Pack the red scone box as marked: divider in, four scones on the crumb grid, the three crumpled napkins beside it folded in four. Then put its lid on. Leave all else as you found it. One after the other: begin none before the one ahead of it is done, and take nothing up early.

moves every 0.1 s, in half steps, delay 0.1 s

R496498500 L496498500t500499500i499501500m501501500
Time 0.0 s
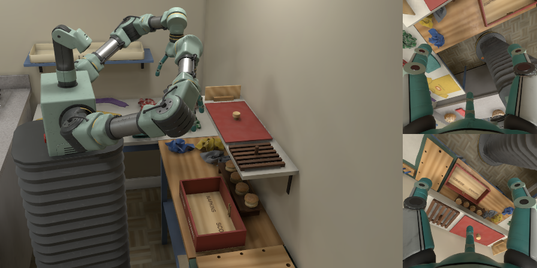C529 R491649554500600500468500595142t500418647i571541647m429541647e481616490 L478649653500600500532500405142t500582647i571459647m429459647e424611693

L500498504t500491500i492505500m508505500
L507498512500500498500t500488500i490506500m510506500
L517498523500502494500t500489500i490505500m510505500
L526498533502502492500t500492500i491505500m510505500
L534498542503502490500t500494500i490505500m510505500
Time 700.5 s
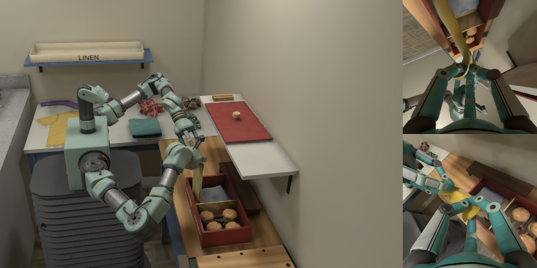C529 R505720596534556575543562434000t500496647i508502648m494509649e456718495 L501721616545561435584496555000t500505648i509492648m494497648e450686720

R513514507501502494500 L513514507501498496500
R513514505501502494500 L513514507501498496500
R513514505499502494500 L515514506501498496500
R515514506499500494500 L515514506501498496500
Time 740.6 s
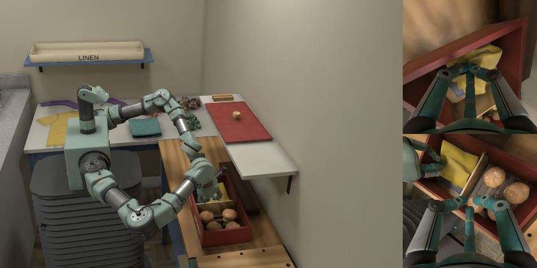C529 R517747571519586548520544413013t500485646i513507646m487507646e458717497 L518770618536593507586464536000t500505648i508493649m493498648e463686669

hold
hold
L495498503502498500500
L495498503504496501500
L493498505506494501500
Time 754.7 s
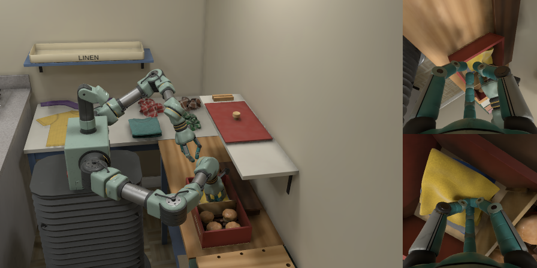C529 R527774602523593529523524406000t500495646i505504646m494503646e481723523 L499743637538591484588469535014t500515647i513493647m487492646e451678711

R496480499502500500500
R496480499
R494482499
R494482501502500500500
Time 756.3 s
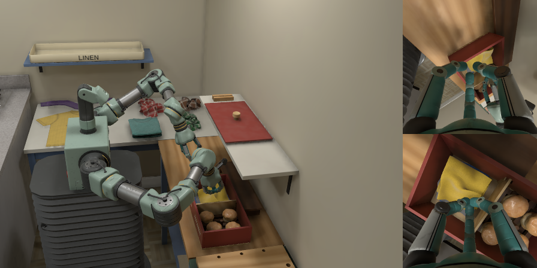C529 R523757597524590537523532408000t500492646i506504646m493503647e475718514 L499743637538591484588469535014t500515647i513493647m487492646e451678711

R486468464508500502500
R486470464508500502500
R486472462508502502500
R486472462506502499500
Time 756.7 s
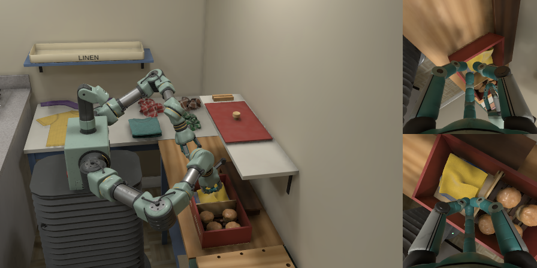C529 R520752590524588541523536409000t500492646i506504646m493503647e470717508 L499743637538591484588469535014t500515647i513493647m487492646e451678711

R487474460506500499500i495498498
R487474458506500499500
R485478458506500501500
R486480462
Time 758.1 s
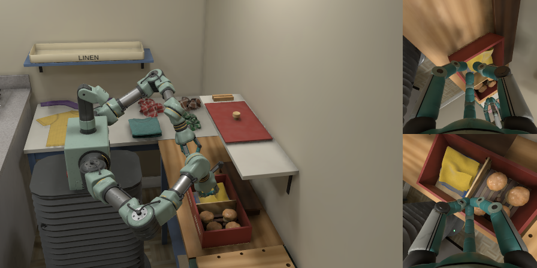C529 R516744575524585547522542412000t500492646i506504647m493503647e459717497 L499743637538591484588469535014t500515647i513493647m487492646e451678711

R483486511494500499500t500479501i518511501m481510501 L489494522489500502500
R473478520488500499500t500470500i527517500m472516500 L483492539483500502500
R465472527484500500500t500473500i526515500m475515500 L478492552477500503500
R458466531479498501500 L473490566470500504500
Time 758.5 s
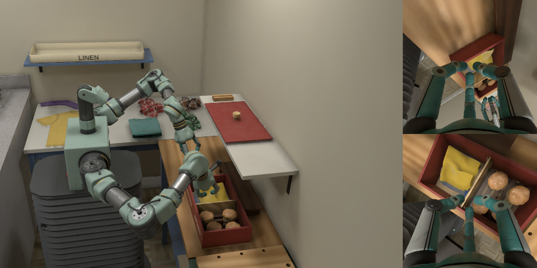C529 R513742577524587543522539410043t500469647i524515647m474514647e461714499 L498742640537590478589472537014t500515647i513493647m487492646e447682720

R455460535477498501500e529452533 L471490573466500505500
R457454535477498501500i503501500m498501500 L470490575466500505500
R459450536478500499500 L470492577466500505500
R463448535480500499500t500501500i500499500m501500500 L472494578468500505500
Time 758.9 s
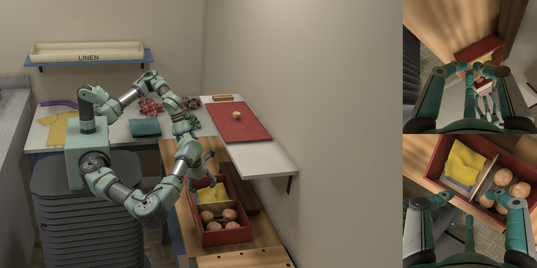C529 R506736583523592532523527406066t500459647i535521647m464520647e466706505 L493741652535585461589482542014t500515647i513493647m487492646e437692739

R465446535479500501500 L474494578470500505500
R468444534481500502500 L476494577470500505500e425556569
R470442532481500502500 L476494577472500506500
R475446529484500500500 L480494571472500504500
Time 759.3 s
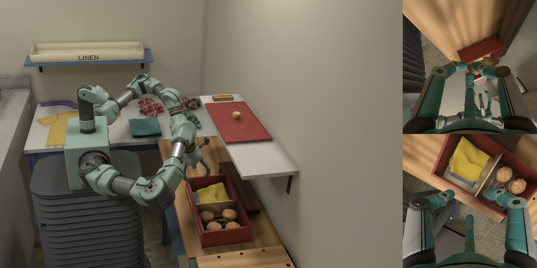C529 R501727588523595521522516404065t500459647i535521647m465520647e470695514 L489740665532578446590493544014t500515647i513493647m487492646e424702752

R480450524485500501500 L481494563476500505500
R485460519490500500500 L485498548481500504500
R489470512492500500500 L490498535487500503500
R492482506 L494498519
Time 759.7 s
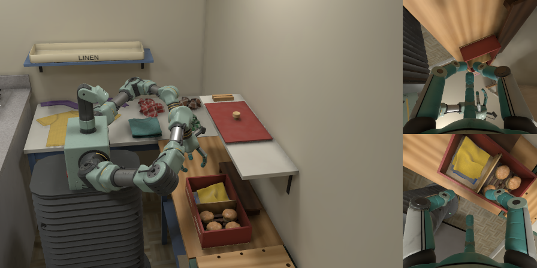C529 R498719592522597513522508403065t500460647i535521647m465520647e471687521 L486739675531570436589502545014t500515647i513493647m487492646e414709758

hold
hold
hold
hold
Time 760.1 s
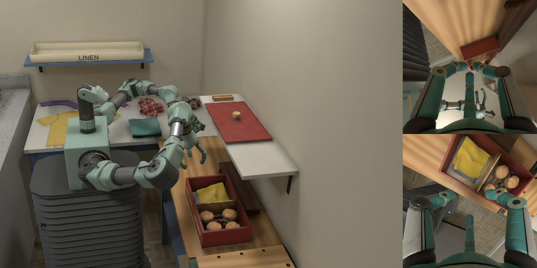C529 R497718593522597512522506403065t500460647i535521647m465520647e471686522 L486739677530569435589503545014t500515647i513493647m487492646e413709759

hold
R498498498 L499498496
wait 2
L498498498
hold
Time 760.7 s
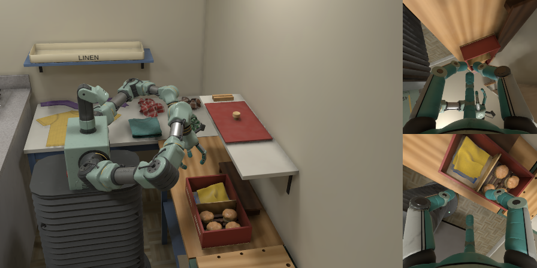C529 R498718593522597512522507403065t500460647i535521647m465520647e471686521 L486739677530569435589503545014t500515647i513493647m487492646e414709759

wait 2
R498494500
R498488500e502492502 Le502494500
R498482500e502484502 Le502490500
R498476500e502478500 L498498500e502486500
R498472498e504474501 Le502486500
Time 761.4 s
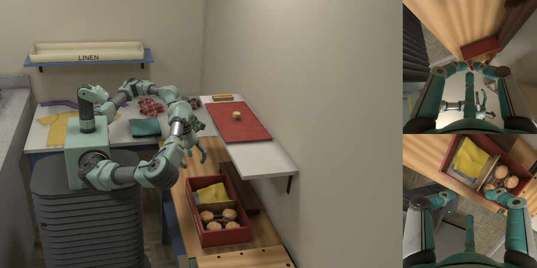C529 R498717593522597512522507403065t500460647i535521647m465520647e471684522 L486739677530569435589503545014t500515647i513493647m487492646e414708759

R498468498e504470501 Le502484500
R498462498e504466501 Le502482500
R498458500e502462502 L498500498e502480500
R496454499e502458502 Le502478500
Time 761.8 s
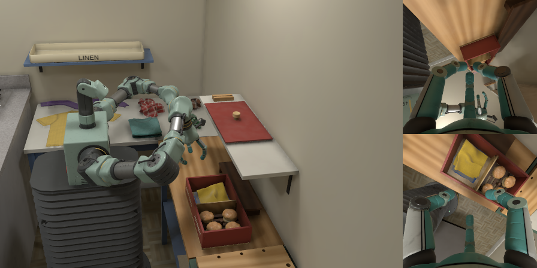C529 R498712592522597512522506403065t500460647i535521647m465520647e471679521 L486739677530569435589503545014t500515647i513493647m487492646e414705759

R496450499e502454502 Le504476501
R498446500e502450502 Le502474500
R498444500e502450502 Le504474501
R498444500e501450504 Le504474501
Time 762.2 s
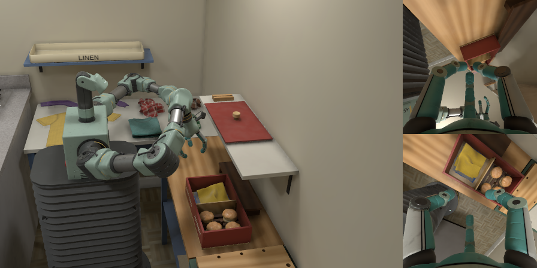C529 R498702593522597512522507403065t500460647i535521647m465520647e471669521 L486740677530569435590503544014t500515647i513493647m487492646e414700759

R498444500e501450504 Le504474501
R498446500e502452502 Le504476499
R498448500e502452502 Le504476499
R498450498e502454502 Le504474499
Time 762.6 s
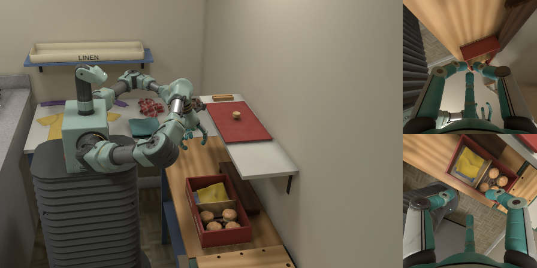C529 R498693593522597512522507403065t500460647i535521647m465520647e471660522 L486740677530569435590503544014t500515647i513493647m487492646e414695760

R498454498e502456500 Le504474499
R498452498e504456501 Le505474497
R496452499e504454501 Le507474497
R496452499e504454501 L498496500e507472497
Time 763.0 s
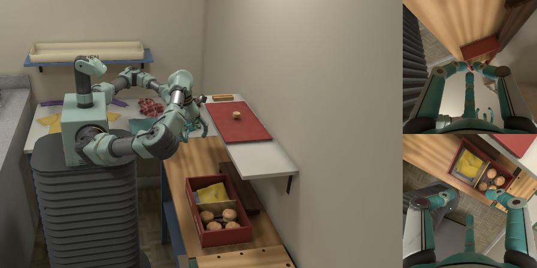C529 R498685592522597512522507403065t500460647i535521647m465520647e471652522 L486740677530569435590503544014t500515647i513493647m487492646e414691759

R496456499e504456501 Le507472497
R498460500e504460501 Le507474495
R498464500e504464501 Le507480495
R498470498e504472501 Le505486497
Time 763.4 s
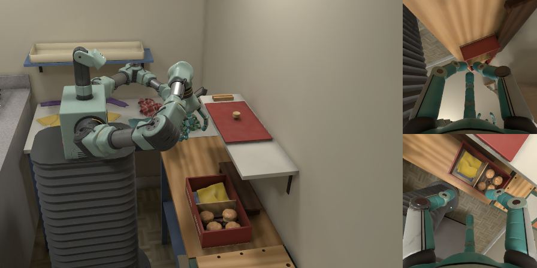C529 R498678593522597512522506403065t500460647i535521647m465520647e471645521 L486739677530569435590503544014t500515647i513493647m487492646e414686759

R498476498e502476502
R498480498e502484502
R496486499
hold
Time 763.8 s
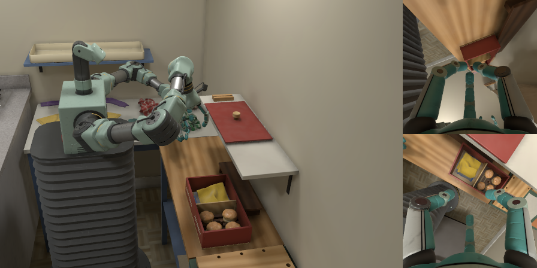C529 R498674592522597511522506403065t500460647i535521647m465520647e471641521 L486740677530569435590503544014t500515647i513493647m487492646e415685759

hold
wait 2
R505494507
R513492515
R524488528
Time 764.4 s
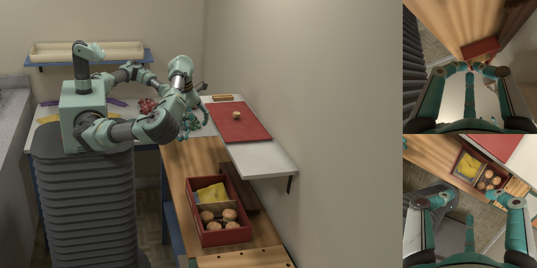C529 R498673593522597512522507403065t500460647i535521647m465520647e471641521 L486740677530569435589503545014t500515647i513493647m487492646e415685759

R530486538498500500500
R538482548
R543482553498500500500
R549484556498502500500
